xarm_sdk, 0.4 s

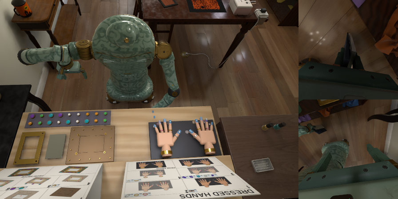R 370 -294 830, -6 1 -100, 1 -100 -1, 110. L 461 151 225, -1 -1 -100, 61 -79 0, 24. Base. Camera 984 74 1682, -47 7 -88, 5 100 5
right.set_servo_cartesian([369.6, -293.8, 829.9, -179.3, 3.2, 0.7])
right.set_gripper_position(850)
left.set_servo_cartesian([461.3, 150.9, 224.9, 179.8, 0.8, 37.4])
left.set_gripper_position(183)
base.move(0.0, 0.0, 0.0)

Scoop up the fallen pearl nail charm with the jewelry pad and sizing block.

right.set_servo_cartesian([369.4, -293.8, 830.0, -179.3, 3.2, 0.7])
left.set_servo_cartesian([460.2, 151.8, 220.9, 179.8, 1.0, 37.4])
left.set_gripper_position(108)
base.move(-0.1, 0.0, 0.0)
